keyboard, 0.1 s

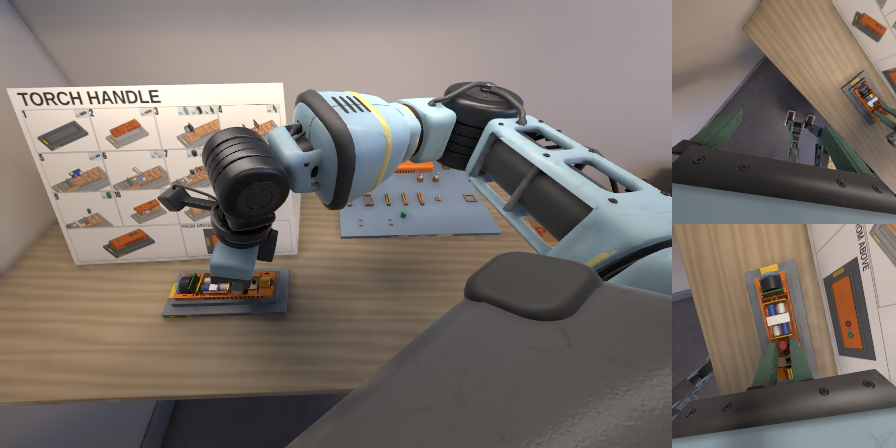R -156 353 204, -31 95 -1, -3 0 100, 18. L -416 146 19, 0 100 0, 83 0 56, 110. Base. Head -34 48. Camera 411, 0 74 67, 100 0 0

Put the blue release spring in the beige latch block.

R> d3 r9 w1 z8
